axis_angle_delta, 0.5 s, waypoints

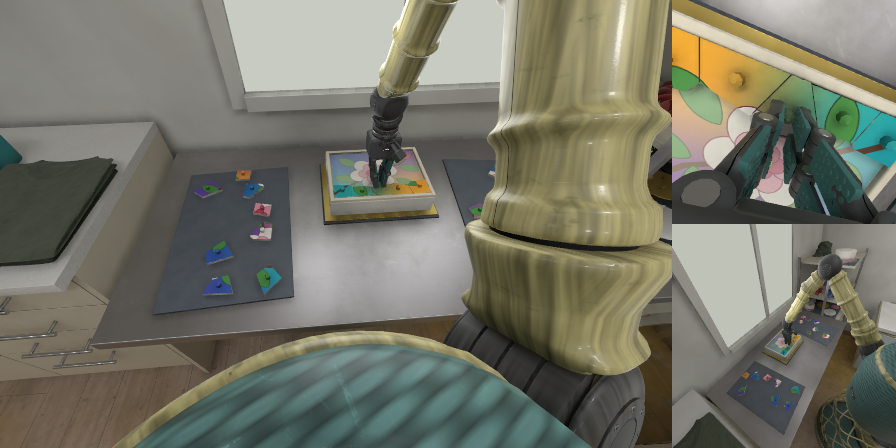R 594 -479 881, 0 -1 -100, 38 93 -1, 11. Base. Head -32 50. Camera 116 -41 1429, 55 -34 -77, -52 -85 0

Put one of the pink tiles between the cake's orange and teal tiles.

position: 0.0 0.0 -0.2; rotation: 0.50 0.86 -0.02 0.1; gripper: 2.7
base: 0.0 0.0 0.0
